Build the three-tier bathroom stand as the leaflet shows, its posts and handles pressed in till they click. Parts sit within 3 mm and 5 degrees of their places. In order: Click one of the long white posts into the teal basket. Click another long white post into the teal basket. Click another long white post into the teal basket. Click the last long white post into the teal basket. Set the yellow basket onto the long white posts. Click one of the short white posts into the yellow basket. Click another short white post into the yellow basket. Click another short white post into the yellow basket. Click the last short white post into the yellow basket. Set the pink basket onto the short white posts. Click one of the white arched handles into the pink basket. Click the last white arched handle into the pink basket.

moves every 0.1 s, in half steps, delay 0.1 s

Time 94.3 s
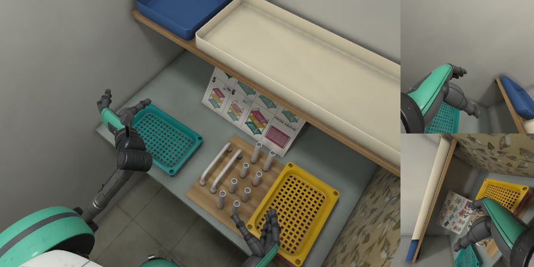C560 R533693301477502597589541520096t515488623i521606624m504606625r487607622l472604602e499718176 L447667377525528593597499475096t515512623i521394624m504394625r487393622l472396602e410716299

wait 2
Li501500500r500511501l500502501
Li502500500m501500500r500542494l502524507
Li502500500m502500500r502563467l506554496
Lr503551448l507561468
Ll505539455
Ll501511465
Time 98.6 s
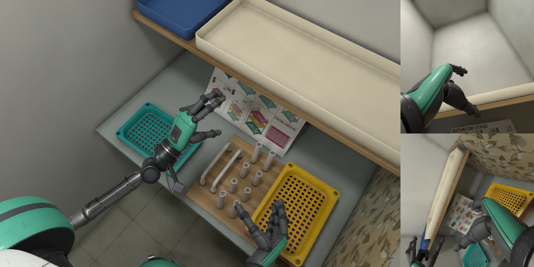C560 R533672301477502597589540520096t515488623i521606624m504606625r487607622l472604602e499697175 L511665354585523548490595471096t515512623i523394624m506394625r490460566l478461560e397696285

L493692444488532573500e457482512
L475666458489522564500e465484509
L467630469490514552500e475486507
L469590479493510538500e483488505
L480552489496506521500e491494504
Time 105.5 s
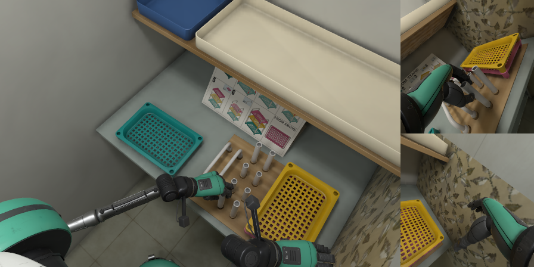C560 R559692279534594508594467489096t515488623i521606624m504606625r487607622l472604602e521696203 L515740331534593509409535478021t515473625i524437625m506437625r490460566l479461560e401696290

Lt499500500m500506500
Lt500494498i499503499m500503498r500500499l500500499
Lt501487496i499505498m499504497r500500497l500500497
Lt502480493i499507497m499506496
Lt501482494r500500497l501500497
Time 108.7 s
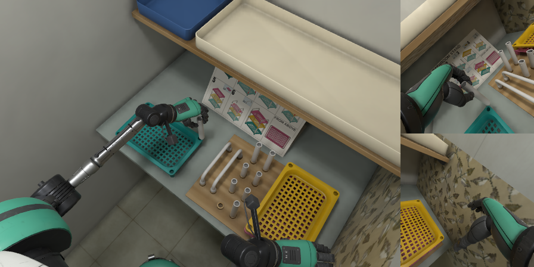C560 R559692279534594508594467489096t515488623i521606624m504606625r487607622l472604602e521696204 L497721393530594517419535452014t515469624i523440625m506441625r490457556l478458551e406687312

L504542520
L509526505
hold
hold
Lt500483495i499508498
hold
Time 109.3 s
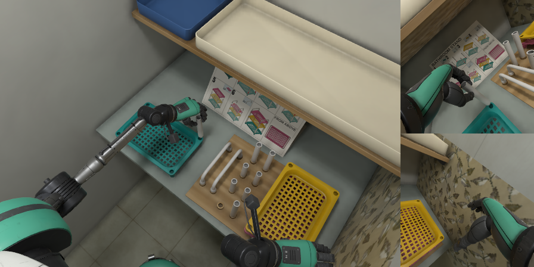C560 R559692279534594508594467489096t515488623i521606624m504606625r487607622l472604602e521696204 L496728397530594518420535450014t515469624i523440625m506441625r490457556l478458551e409686314

hold
hold
hold
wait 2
L509502500
hold
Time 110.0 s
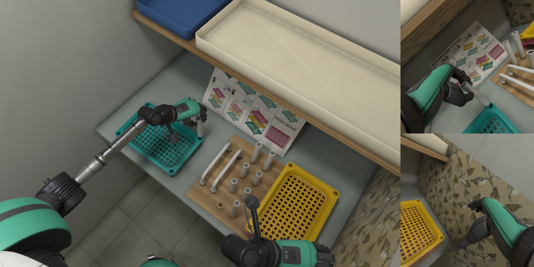C560 R559692279534594508594467489096t515488623i521606624m504606625r487607622l472604602e521696204 L496728397530594518420535450014t515469624i524440625m506441625r490457556l478458551e409686314

hold
L507504501
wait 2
L510502502497500503500
L510504502494500507500
L511504504494500507500
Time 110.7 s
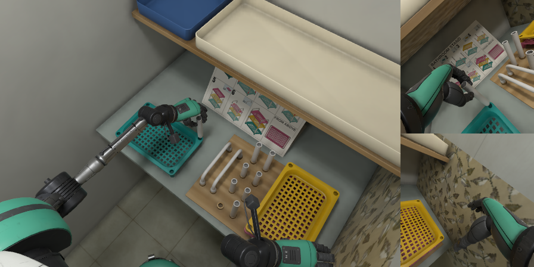C560 R559692279534594508594467489096t515488623i521606624m504606625r487607622l472604602e521696204 L496728397529594518420534450014t515469624i524440625m506441625r490457556l478458551e410686314

L508506503494500507500
L508508503497500503500
L508514503
L507520501
L507520501
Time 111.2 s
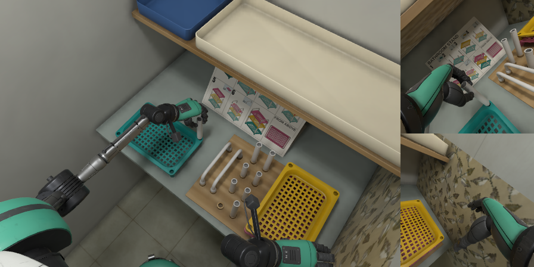C560 R559692279534594508594467489096t515488623i521606624m504606625r487607622l472604602e521696204 L497730397526596515419530449014t515469624i524440625m506441625r490457556l478458551e411686315

L507522501
L508516503
L508510503
L507506501
hold
hold
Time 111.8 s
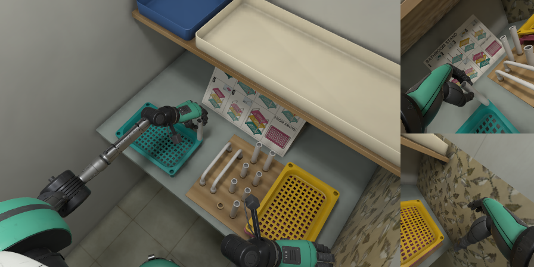C560 R559692279534594508594467489096t515488623i521606624m504606625r487607622l472604602e521696204 L497733397526595515419530449014t515469624i524440625m506441625r490457556l478458551e412686315

hold
L507514501t502478492i498510496m499509496
L507520501t502477492i498511496m499510496
L507526501
L504530500m500511495
L504530498i498513495
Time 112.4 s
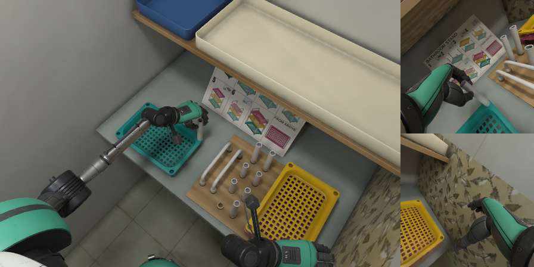C560 R559692279534594508594467489096t515488623i521606624m504606625r487607622l472604602e521696204 L497734397527595515420531449013t515467624i524439625m505440625r490457556l478458551e413686315

hold
L505518498
L505508498
L505500498
L506492499
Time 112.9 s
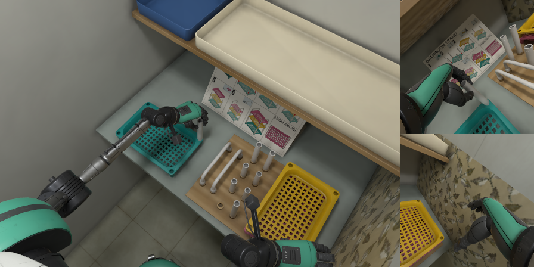C560 R559692279534594508594467489096t515488623i521606624m504606625r487607622l472604602e521696204 L497734397526595515419530449012t515467624i524439625m505440625r490457556l478458551e413686315

Lt503478492i498512496
L508496503
Lt502481493i498510497m500508496
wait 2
L507506501t501490497i499505498m500504498
L507510501t501500500i501500500m500501500
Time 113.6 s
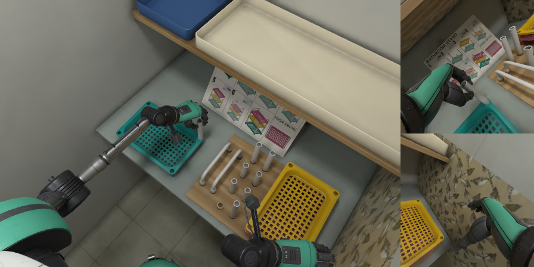C560 R559692279534594508594467489096t515488623i521606624m504606625r487607622l472604602e521696204 L497732397526595515419530449013t515467624i524439625m505441625r490457556l478458551e412686315

Lt500501500i500499500m500499500
Lt500501500i500499500m500499500
Lt500502500i499498500m500498500
L508500503t500502500i500497500m500497500
L508484503t500509500i500491500m500490500r500502504l500501503
L507466501t500513500i500487500m500485500r500501503
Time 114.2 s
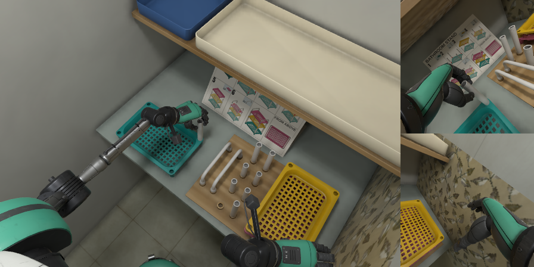C560 R559692279534594508594467489096t515488623i521606624m504606625r487607622l472604602e521696204 L497733397526595515419530449019t516471624i524436626m505438625r490457556l478458551e412686315

L511458491499502503500t500512500i499488500m501487500r500502507l501502506
L519460474499504503500r500501504l501501503
L531472447499506503500r500500504
L542488421499510503500m500499500r500500502l500500502
L548500405499512503500r500500502e496524460
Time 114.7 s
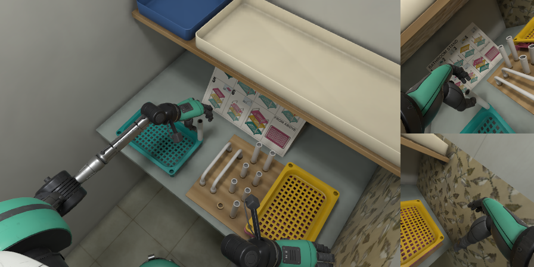C560 R559692279534594508594467489096t515488623i521606624m504606625r487607622l472604602e521696204 L499724391525596514418529451047t515484624i524422626m506422625r490459563l479460556e409686314

L549504402499512503500r500500502
L549506402501512502500r500500502l500500502
L549506402501512502500r500501501
L548506400500512500500r500501501l501500501
L546506401500514500500
